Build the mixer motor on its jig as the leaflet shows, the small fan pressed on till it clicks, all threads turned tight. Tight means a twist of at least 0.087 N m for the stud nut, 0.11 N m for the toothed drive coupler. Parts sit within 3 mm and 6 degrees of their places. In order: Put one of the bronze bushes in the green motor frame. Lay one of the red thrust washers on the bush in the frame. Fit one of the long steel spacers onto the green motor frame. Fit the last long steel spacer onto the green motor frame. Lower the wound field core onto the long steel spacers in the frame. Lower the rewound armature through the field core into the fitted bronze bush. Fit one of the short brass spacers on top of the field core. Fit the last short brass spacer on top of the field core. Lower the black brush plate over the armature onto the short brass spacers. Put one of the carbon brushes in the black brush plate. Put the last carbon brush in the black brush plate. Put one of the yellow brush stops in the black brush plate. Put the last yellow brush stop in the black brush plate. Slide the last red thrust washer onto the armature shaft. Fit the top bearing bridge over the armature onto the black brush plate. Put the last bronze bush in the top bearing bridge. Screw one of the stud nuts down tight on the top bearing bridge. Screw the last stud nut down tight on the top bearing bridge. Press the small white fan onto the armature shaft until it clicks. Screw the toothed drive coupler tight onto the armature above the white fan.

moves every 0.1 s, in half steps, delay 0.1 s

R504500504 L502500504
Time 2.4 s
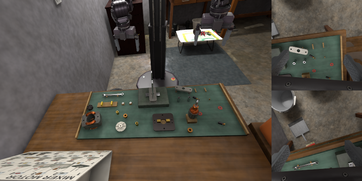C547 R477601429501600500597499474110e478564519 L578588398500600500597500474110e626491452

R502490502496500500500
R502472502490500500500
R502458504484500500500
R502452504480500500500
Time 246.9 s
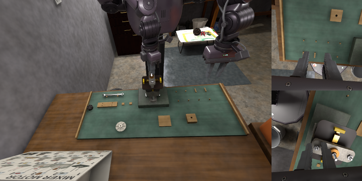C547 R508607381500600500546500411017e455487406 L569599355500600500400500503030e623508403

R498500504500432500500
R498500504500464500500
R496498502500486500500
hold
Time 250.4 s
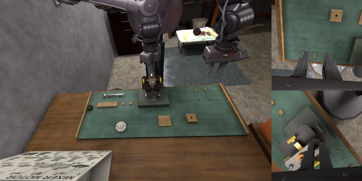C547 R508608382500600500574500567009e439513392 L569599355500600500400500503030e623508403

R500498502500568500500
R500498502500536500500
R498498502500514500500
hold
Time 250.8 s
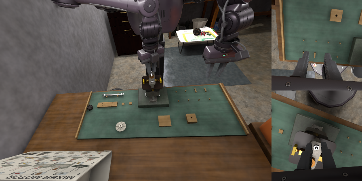C547 R508607381500600500592500538017e438515391 L569599355500600500400500503030e623508403

hold
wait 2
R498498502500456500500
R498498502500412500500e506482506
R498500502500400500500
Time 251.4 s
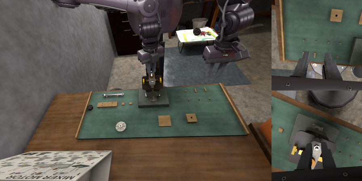C547 R508607382500600500581500559017e439513392 L569599355500600500400500503030e623508403

R500498502500398500500
R500498504500398500500e508480506
R498500504500398498500
R498498502500398498500e506478510
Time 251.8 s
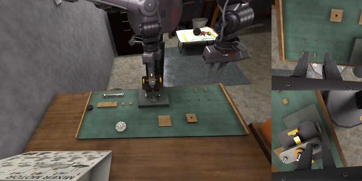C547 R508607382500600500525500597017e440510393 L569599355500600500400500503030e623508403

R496498502500398500500
R498498502500398500500
R500500502500398500500e512478508
R498500500498398500500
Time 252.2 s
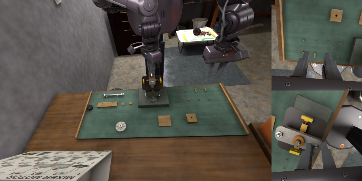C547 R508607382500600500440500580017e443504395 L569599355500600500400500503030e623508403

R498498502500398500500
R498498504500398500500e510478510
R498498502500398498500
R498498502500398500500
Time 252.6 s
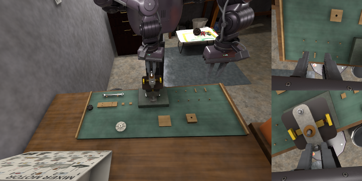C547 R508607382500600500401500514017e445499397 L569599355500600500400500503030e623508403

R498500502500398500500e516478512
R498498502500398500500
R498498502500398500500
R498498502500398500500e516480514
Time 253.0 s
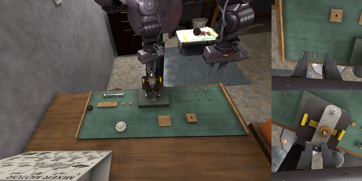C547 R508607382500600500421499439017e448494400 L569599355500600500400500503030e623508403

R498500502500398498500
R498500504502398498500e518480514
R498498502500398500500
R498498500500400500500
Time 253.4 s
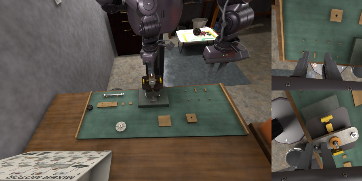C547 R508607382500600500488500401017e452489404 L569599355500600500400500503030e623508403

R498498502500400500500
R498498502500398500500e524480518
R498500502500402500490
R498498504500432500500
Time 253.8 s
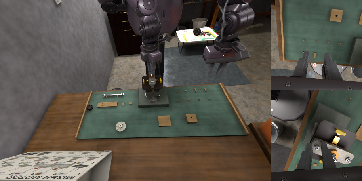C547 R508607381500600500554500416017e456486407 L569599355500600500400500503030e623508403

R498498504500466500500
R498500502500486500500
hold
hold
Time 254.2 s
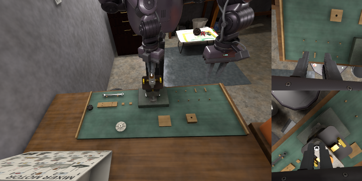C547 R508607382500600500579500439009e458484408 L569599355500600500400500503030e623508403

R498500500500500500497
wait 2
R498500500500544500500
R498500500500586500500
R498500502500600500500e480518482
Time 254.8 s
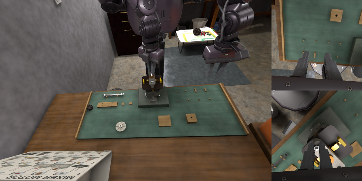C547 R508607382500600500570500429009e457485407 L569599355500600500400500503030e623508403

R498500502498600500500
R498500502498600500500
R498500502500600500500
R498500502500600500500e484520484
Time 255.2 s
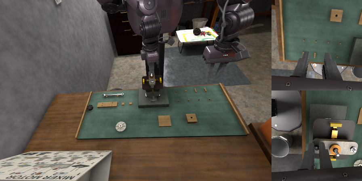C547 R508607382500600500501500400009e452489404 L569599355500600500400500503030e623508403

R498500502498598500500
R498500502498598500500
R498500502500600498500e484522484
R498500502500600498500
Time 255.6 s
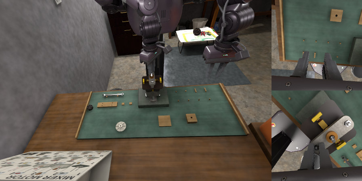C547 R508607381500600500424500435009e447495400 L569599355500600500400500503030e623508403

R498500504500600500500
R498500504500600500500
R498500504500600500500e492520490
R498498504500598500500
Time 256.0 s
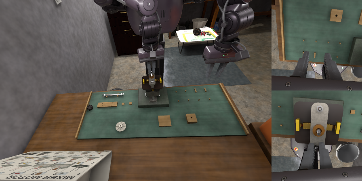C547 R508607381500600500400500497009e445499397 L569599355500600500400500503030e623508403

R498498504500598500500
R498498504500600500500
R500498504500600500500e494520488
R500498504500600500500
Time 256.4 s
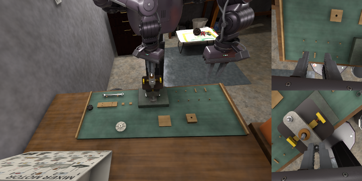C547 R508607381500600500433500574009e442505395 L569599355500600500400500503030e623508403

R500498502500600500500
R500498502500600500500e494520492
R500498502500598500500
R500498502500598500500
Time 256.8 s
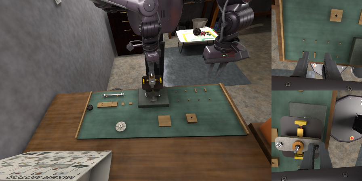C547 R508607382500600500495500600009e441508393 L569599355500600500400500503030e623508403

R500498502500600498500e494518494
R500498502498600498500
R500498502500594500500
R500498502500558500500
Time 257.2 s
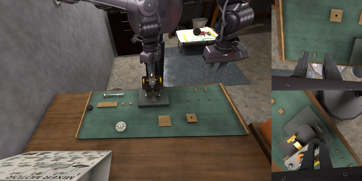C547 R508607382500600500565500576009e439513392 L569599355500600500400500503030e623508403

R498498502500520500504
hold
hold
hold
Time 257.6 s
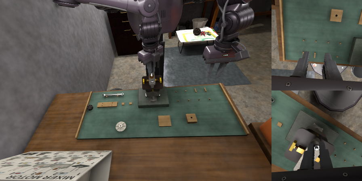C547 R508607382500600500582500557010e439514391 L569599355500600500400500503030e623508403

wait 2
R498498502498502500510
R498498502498502500508
R498500504500500500500
hold
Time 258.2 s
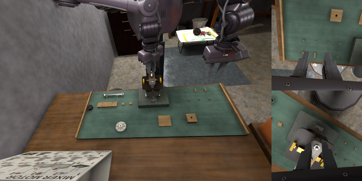C547 R508607382500600500583500556020e439514391 L569599355500600500400500503030e623508403

R498486500500498500500e502480508
R496462498500496500500e500454520
R484448486500482500500e488452526
R462446460500460500500e472464530
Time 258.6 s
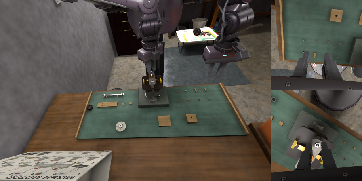C547 R507602381500600500581500559018e438507395 L569599355500600500400500503030e623508403

R445454441500444500500e466474530
R439466431502436500500e470478526
R439492431500434500540e482490514
R443528437500436500540e490506500
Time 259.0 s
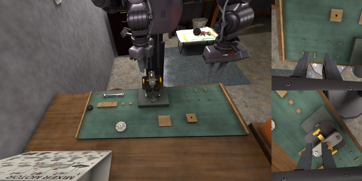C547 R495593367500600500548500588018e431502401 L569599355500600500400500503030e623508403

R449554443500440500540
R453566447498446500540
R453572449498450500540
R453572451498450500540e502546476
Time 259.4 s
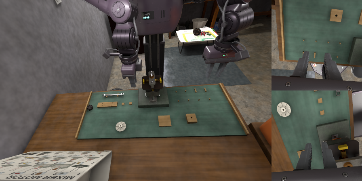C547 R484606354500600501506499600033e430508398 L569599355500600500400500503030e623508403

R455572451498450500527e498558474
R455572451498450500500e498568472
R455572451498450500500e500570474
R455574451498450500500e506564478
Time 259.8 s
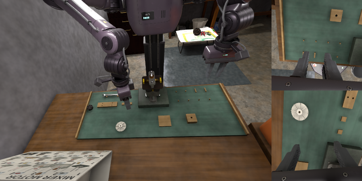C547 R475620344500600500472500596068e429517394 L569599355500600500400500503030e623508403

R457570453498452500500e510566480
R461564456498454500500e514562482
R472556466498464500500e520554484
R484544482498480500500e514544490
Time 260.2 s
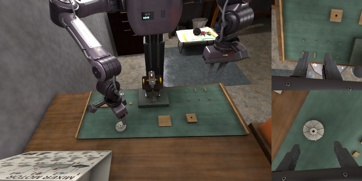C547 R464638332500600500436500577068e431534389 L569599355500600500400500503030e623508403

R494528494500492500500
R500510500
R502500502498500500500
hold
